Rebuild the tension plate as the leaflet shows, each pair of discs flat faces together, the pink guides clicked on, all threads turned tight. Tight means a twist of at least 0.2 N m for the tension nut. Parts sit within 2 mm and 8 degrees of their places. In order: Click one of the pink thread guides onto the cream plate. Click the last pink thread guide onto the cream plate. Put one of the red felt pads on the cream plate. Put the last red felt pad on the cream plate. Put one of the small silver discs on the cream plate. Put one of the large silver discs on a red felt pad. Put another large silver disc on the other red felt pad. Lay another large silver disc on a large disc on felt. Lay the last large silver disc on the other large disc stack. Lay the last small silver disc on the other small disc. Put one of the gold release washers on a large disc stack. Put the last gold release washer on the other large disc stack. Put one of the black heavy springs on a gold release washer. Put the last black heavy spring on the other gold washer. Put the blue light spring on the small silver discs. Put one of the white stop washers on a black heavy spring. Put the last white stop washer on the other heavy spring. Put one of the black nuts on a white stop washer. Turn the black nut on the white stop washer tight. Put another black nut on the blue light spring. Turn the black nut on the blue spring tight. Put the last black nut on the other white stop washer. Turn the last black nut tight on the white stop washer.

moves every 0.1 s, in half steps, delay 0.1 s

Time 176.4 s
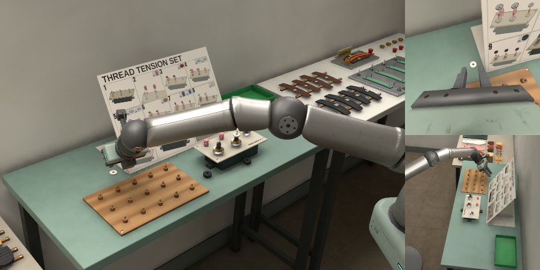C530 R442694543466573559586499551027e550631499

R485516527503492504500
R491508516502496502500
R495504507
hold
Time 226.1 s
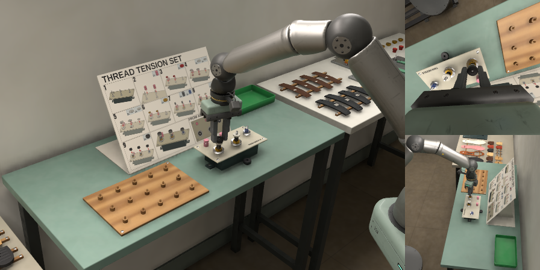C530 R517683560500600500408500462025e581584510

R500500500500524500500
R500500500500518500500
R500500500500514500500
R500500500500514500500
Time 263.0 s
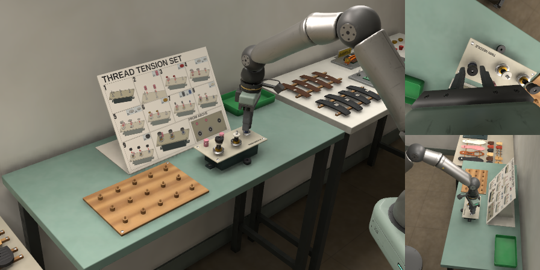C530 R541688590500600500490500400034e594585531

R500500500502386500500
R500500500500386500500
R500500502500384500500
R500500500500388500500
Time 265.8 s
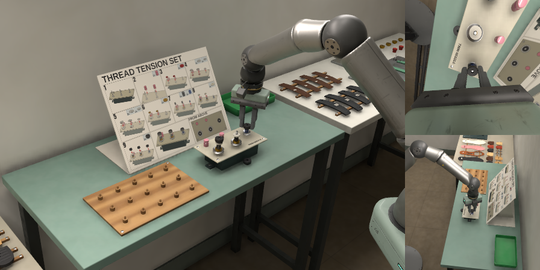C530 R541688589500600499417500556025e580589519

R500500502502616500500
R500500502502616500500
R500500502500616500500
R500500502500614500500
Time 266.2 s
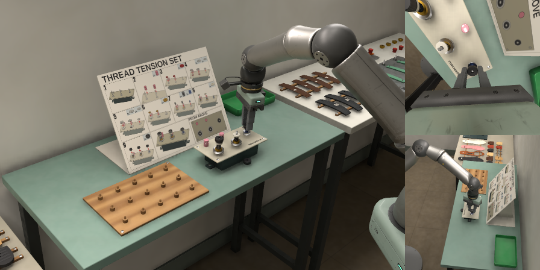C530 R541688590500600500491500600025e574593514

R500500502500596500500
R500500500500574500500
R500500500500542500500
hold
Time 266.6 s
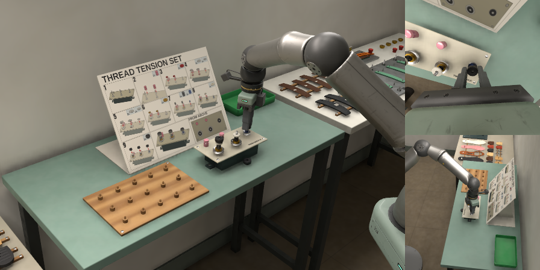C530 R541688590499600500544500590025e570595511

hold
R500500500500472500510
R500500500500440500500
R500500502500416500500
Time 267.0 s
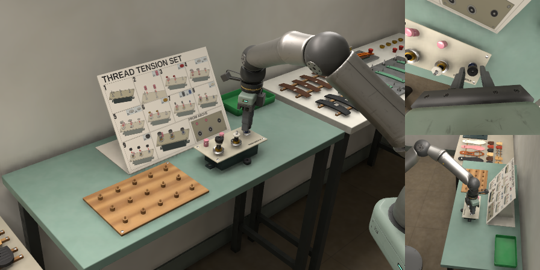C530 R541688590499600500532500595035e571595511

R500500500500400500500
R500500500502392500500
R500500500500390500500
R500500500500392500500
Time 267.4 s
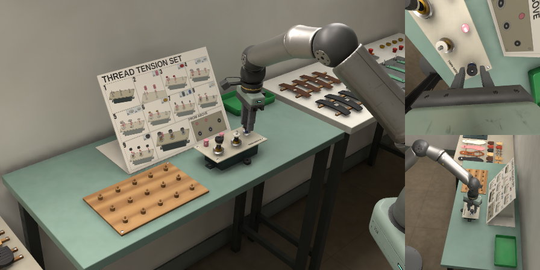C530 R541688590500600500448500586035e577590516

R500500500500392500500
R502500498500390500500
R500500500500390500500
R500500500500390500500
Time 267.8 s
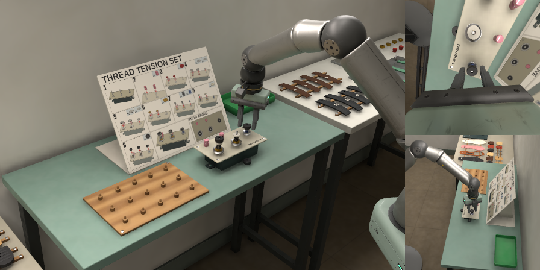C530 R541688590500600500404500529035e581588520

R500500500502392500500
R500500502502392500500
R500500500500390500500
R500500500500390500500
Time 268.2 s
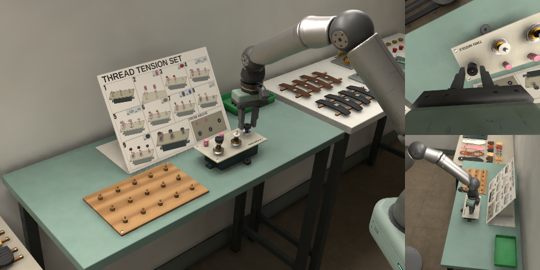C530 R541688590500600500414500449035e587586525

R500500500500392500500
R500500500500392500500
R500500500500392500500
R500500500500392500500
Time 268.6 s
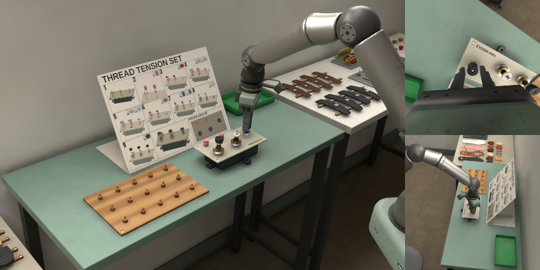C530 R541688590499600500491500400035e593585531

R500500500502390500500
R502500500502390500500
R500500500500390500500
R500500500500392498500
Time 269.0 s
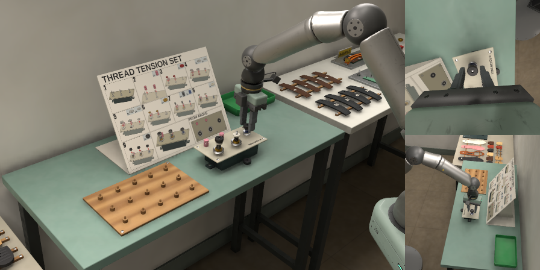C530 R541688590499600500568500427035e598585536

R500500500500394500500
R500500500500410500500
R500500502500432500482
R500500500500460500500
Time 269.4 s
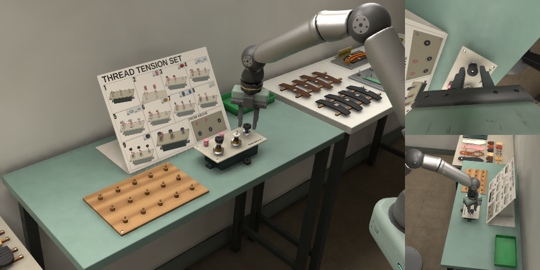C530 R541688590500600500599500486025e602586540

hold
hold
R500500500500506500500
R500500498500526500500
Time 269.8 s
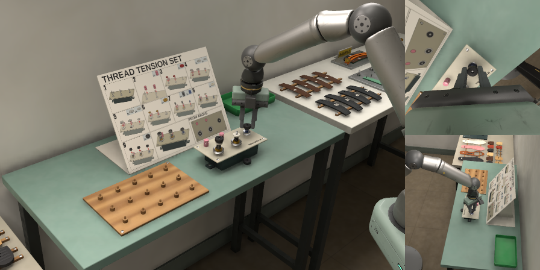C530 R541688590500600500600500490024e603586540

R500500498500552500500
R500500498500576500500
R500500500500594500500
R498500500500602500500
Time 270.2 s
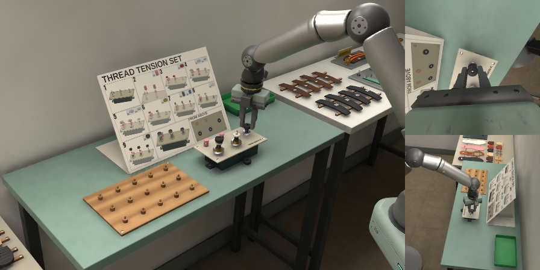C530 R541688590500600500580500440024e599585537

R498500500500602500500
R498500500500600500500
R498500500500602500500
R498500500500602500500
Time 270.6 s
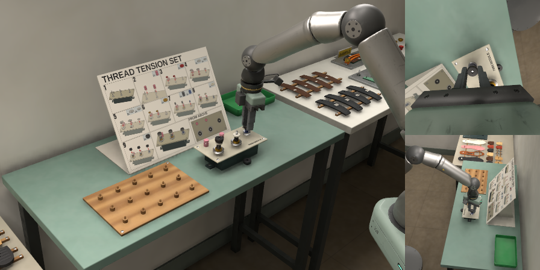C530 R541688590500600500515500401024e595585532

R498500500500602500500
R498500500500602500500
R498500500500602500500
R498500502500602500500
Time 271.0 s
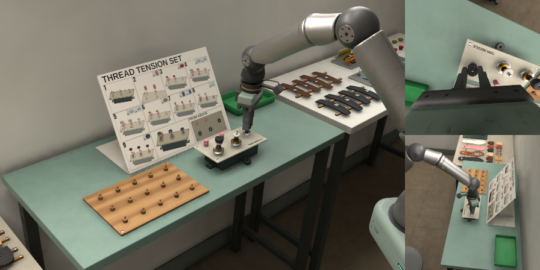C530 R541688589500600500441500419024e590585527

R498500502500598500500
R498500502500584500500
R498500502500564500500
R498500502500536500500
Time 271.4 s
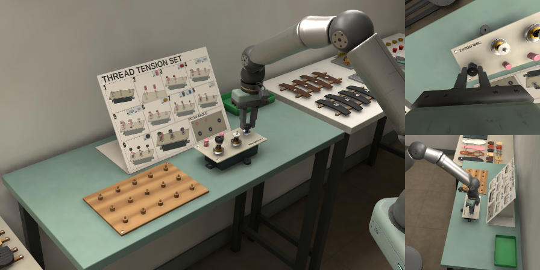C530 R541688589500600500405500469024e586586524

hold
R498500502502502500500
hold
hold
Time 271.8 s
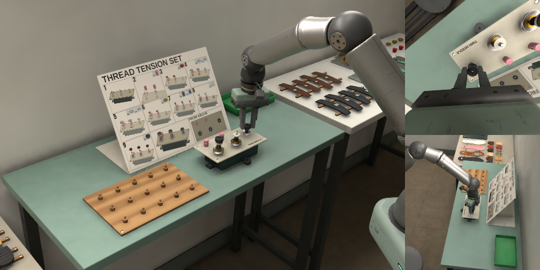C530 R541688589500600500403500475024e586586524

R498500502500512500500
R498500502500526500500
R498500502500538500500
R498500502500548500500
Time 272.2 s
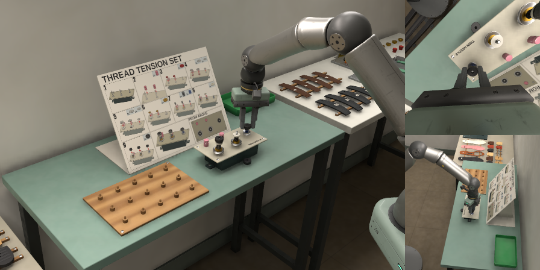C530 R541688589500600500400500493024e584587523

R498500502500552500500
R498500502500550500500
R498500502500538500500
R500500500500488500500
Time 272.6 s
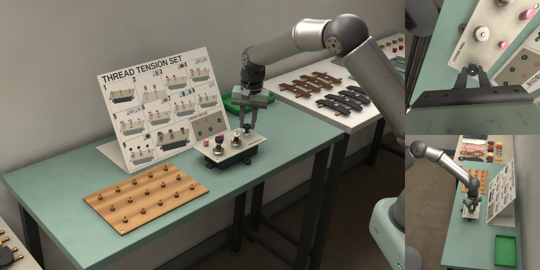C530 R541688589500600500404500527024e582588521

hold
hold
hold
hold
R500500500500510500500
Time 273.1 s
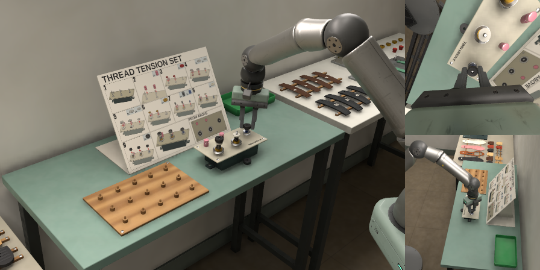C530 R541688589500600500401500517024e583587521

R500500500500522500500
R500500500500534500500
R500500500500540500500
R500500500500534500500
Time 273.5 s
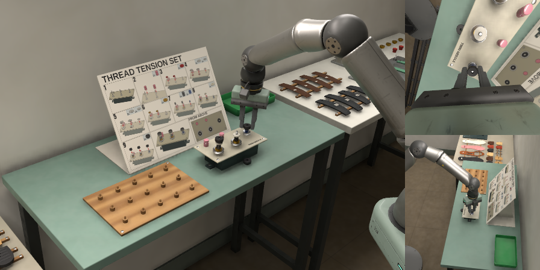C530 R541688589500600500405500530024e582588520

R500500500500522500500
R500500500500500500500
hold
hold
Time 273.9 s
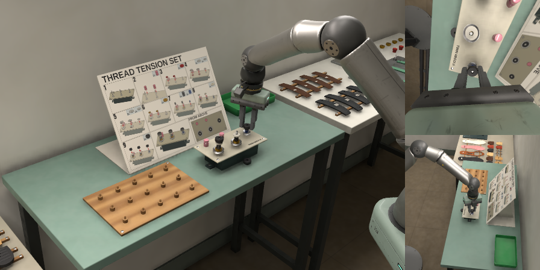C530 R541688589500600500410500543024e581588520

hold
hold
R500500500500516500500
R500500500500536500500
R500500500500558500500
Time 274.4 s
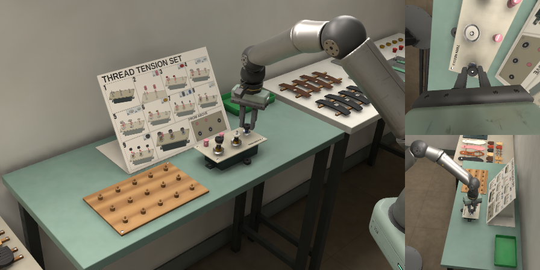C530 R541688589500600500413500549025e580588519

R500500500500568500500
R500500500500562500500
R502500500500548500510
R502500500500526500509
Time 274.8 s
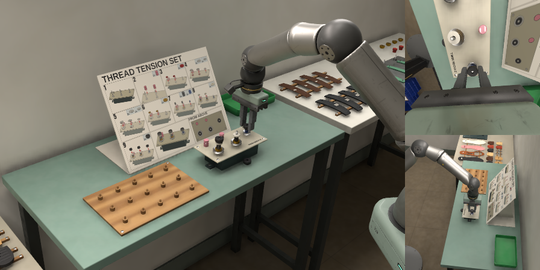C530 R541688589499600500443500582025e578590516

R502500500500510500500
hold
hold
hold
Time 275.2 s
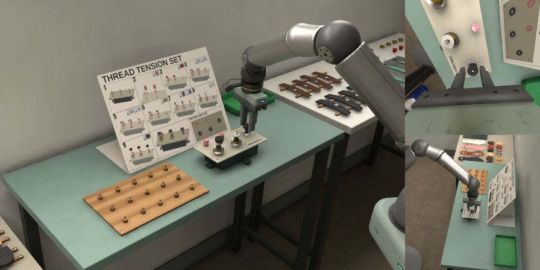C530 R541688589499600500450500586034e577590516

R500484498500496500500
R499470496500492500500
R502472487504478497500
R504484479505460493500
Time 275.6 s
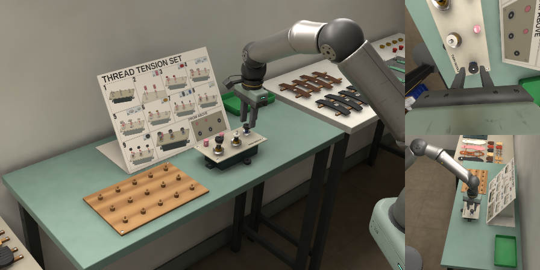C530 R541684588500600501442499582034e579587514

R505492471507448493500
R504496467507442493500
R503500465509440492500
R506500466509438494500
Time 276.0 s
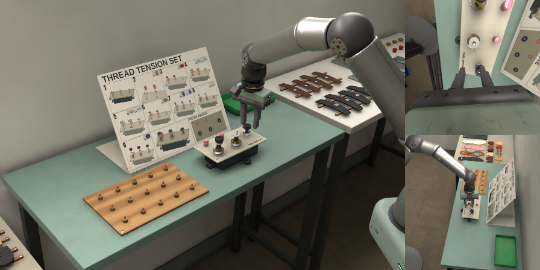C530 R542683581504600508414500550034e582582509

R505498464509438496500
R503500465512440498500
R503500465512440498500
R506500466510440498500
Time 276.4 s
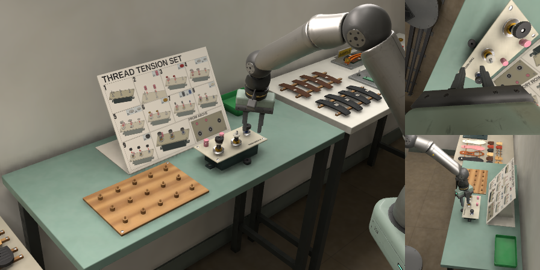C530 R543683573500598517400499505034e589575503

R506500466510440500500
R504500467511438502500
R504502467509438502500
R502512469509442504500
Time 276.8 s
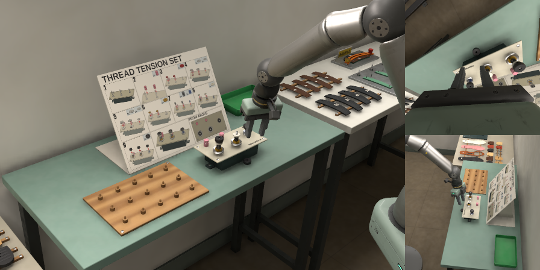C530 R544683566490597523409500459034e599570501

R496532480507452505500
R492550491505464503500
R491556504502480502500
R491546508
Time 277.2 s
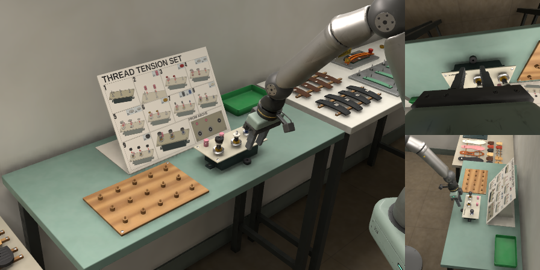C530 R543692564481595523424500435034e599571506

R495530505
R496516503
R498506502
hold
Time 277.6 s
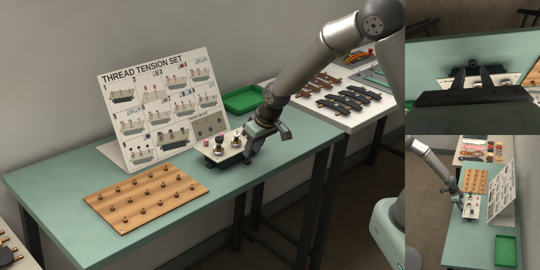C530 R542697564481595522424500435034e596573509

hold
R500500500
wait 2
R496514503
R493528507
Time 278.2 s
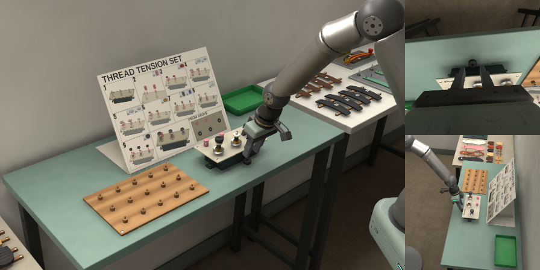C530 R542697565480595523424500435034e596573509

R491534508
R493532507
R495524505
R496514503
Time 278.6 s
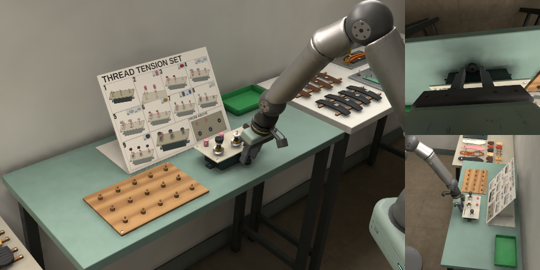C530 R540705566481596522424500435034e591578513

hold
hold
R500500502500500500484
hold
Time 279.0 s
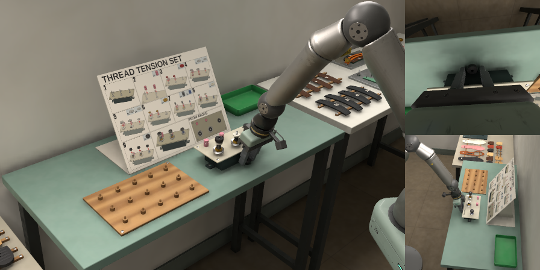C530 R540705566481596522424500435024e590578513

R500500500
hold
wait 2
R503482495
R508462490
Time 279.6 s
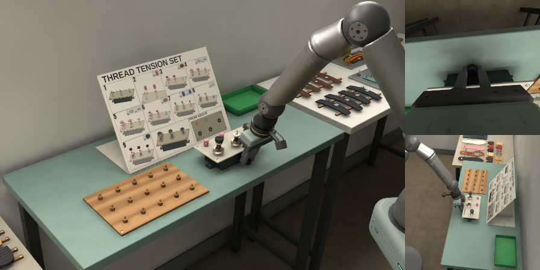C530 R540704566481596522424500435024e591577512

R513438485
R515420483
R512414486
R505420493500496500500
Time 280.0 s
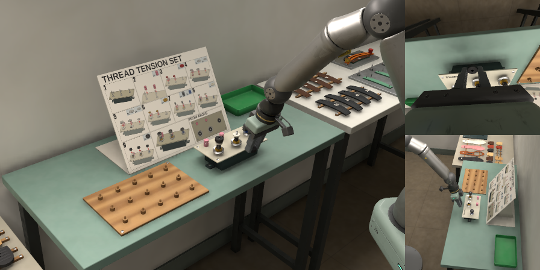C530 R543688563480595523424500435024e601569504

R494444503500480498500
R488468510500464498500
R481484516500450500500
R479488516500442502500
